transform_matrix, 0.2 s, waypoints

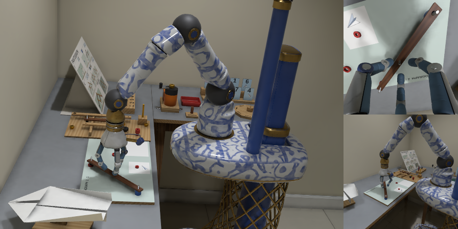R 446 215 61, -1 2 -100, 67 75 1, 38, tips 0 -27 147, 23 14 147, -23 14 146. Base. Camera 420 1538 862, -11 -91 -40, -99 7 10
matrix: -0.746 0.666 -0.005 0.446 0.665 0.746 0.018 0.215 0.016 0.010 -1.000 0.061; gripper: 0.038; thumb: 0.000 -0.027 0.147; index: 0.023 0.014 0.147; middle: -0.023 0.014 0.146
base: 0.000 0.000 0.000

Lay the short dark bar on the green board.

matrix: -0.780 0.626 -0.006 0.451 0.625 0.780 0.009 0.183 0.010 0.003 -1.000 0.083; thumb: 0.000 -0.028 0.146
